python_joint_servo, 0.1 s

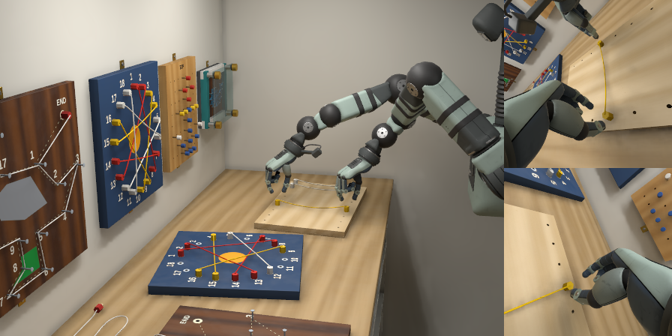R joints 122 -4 29 61 15 -25 -27, 669 -13 887, 0 0 -100, 89 45 0, 14, tips 13 21 105, 13 57 105, 5 37 62, -8 34 56. L joints 139 -10 57 107 67 -11 44, 461 8 884, 0 0 -100, -90 -45 0, 14, tips 13 -20 105, 13 -58 105, 6 -36 62, -8 -34 55. Torso joints 601. Base. Camera 323 1830 1482, 22 -94 -27, -98 -22 -1
right.servo_j([2.125, -0.067, 0.513, 1.062, 0.269, -0.431, -0.465])
right.gripper.move(0.014)
right.move_thumb(0.013, 0.021, 0.105)
right.move_index(0.013, 0.057, 0.105)
right.move_middle(0.005, 0.037, 0.062)
right.move_ring(-0.008, 0.034, 0.056)
left.servo_j([2.430, -0.171, 1.000, 1.864, 1.166, -0.187, 0.760])
left.gripper.move(0.014)
left.move_thumb(0.013, -0.020, 0.105)
left.move_index(0.013, -0.058, 0.105)
left.move_middle(0.006, -0.036, 0.062)
left.move_ring(-0.008, -0.034, 0.055)
torso.move(0.601)
base.move(0.000, 0.000, 0.000)

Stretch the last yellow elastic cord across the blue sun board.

right.servo_j([2.091, -0.075, 0.508, 1.059, 0.266, -0.399, -0.458])
right.gripper.move(0.008)
right.move_thumb(0.013, 0.027, 0.105)
right.move_index(0.013, 0.054, 0.106)
right.move_ring(-0.008, 0.034, 0.055)
left.servo_j([2.393, -0.188, 0.975, 1.854, 1.149, -0.151, 0.766])
left.gripper.move(0.008)
left.move_thumb(0.013, -0.026, 0.105)
left.move_index(0.013, -0.054, 0.105)
